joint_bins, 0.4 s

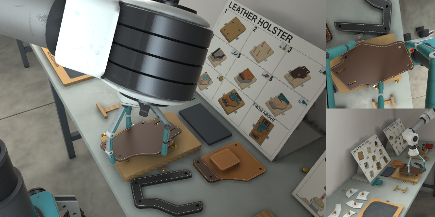R joints 84 53 -115 112 -103 67 105, 365 -204 60, -8 -3 -100, -74 67 4, 136, tips 0 -74 200, 62 36 200, -67 40 199. Torso joints 409. Base. Camera 133 -782 704, 36 67 -64, 88 -47 0

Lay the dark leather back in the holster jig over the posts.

129 128 129 129 128 129 128 178 128 128 128 128 128 128 128 127 128 128 128 128 128
